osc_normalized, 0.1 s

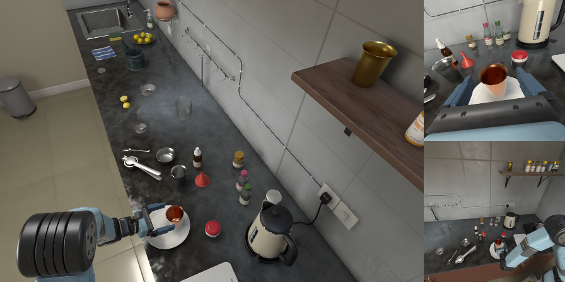R 607 305 109, 92 -23 -33, -24 -97 0, 94. Camera 402 -161 1100, 46 49 -74, 75 -66 3

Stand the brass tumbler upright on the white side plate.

[0.032, -0.043, 0.130, 0.000, 0.000, 0.000, -0.99]
